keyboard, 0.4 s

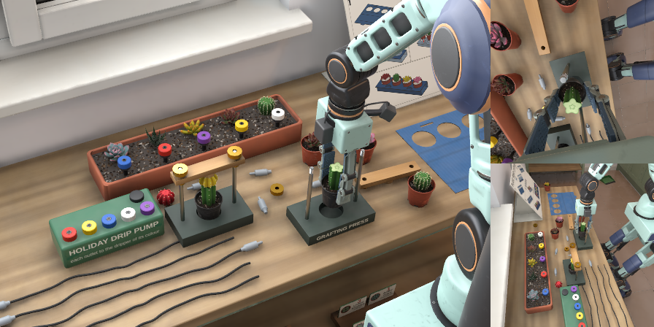R 190 1091 1113, -1 100 0, 44 0 -90, 53. Base. Camera 1183, 1 68 73, 100 -2 0

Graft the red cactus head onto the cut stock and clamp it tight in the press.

> a1 f2 s1 x3
